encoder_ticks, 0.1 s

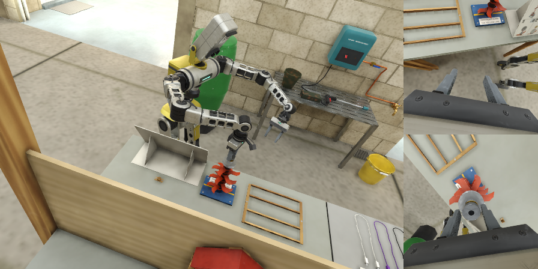R joints 104 43 -101 80 -80 91 33, 519 -255 304, 0 0 -100, 6 -100 0, 47. L joints 87 32 -97 59 -59 70 -70, 576 145 219, -1 -50 -87, -100 1 0, 60. Torso joints 470. Base. Camera 812 -1104 1169, -37 65 -66, 76 62 18
3235,2533,896,2959,1143,3079,2426,47,3042,2407,950,2715,1373,2846,1246,60,470,0,0,2048

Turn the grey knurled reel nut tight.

3237,2534,894,2961,1144,3077,2126,47,3042,2407,950,2715,1373,2846,1246,60,469,0,0,2048
